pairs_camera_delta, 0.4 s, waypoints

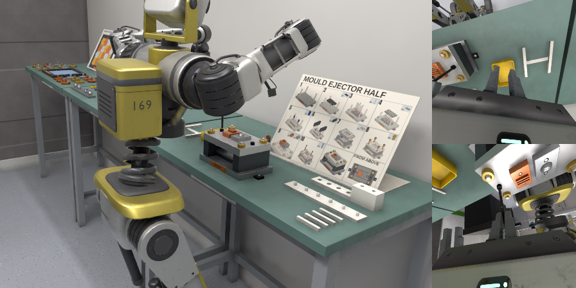R 29 -123 1346, -68 73 4, 29 32 -90, 6. L -60 -167 1473, -4 95 31, -16 -32 94, 21. Base. Camera 488, 4 -95 -32

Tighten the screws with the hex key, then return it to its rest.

R: position x=+3 y=-2 z=-5 grip=-5 | L: position x=+0 y=+0 z=+0 | base forward=+0 left=+0 turn_left=+0.0
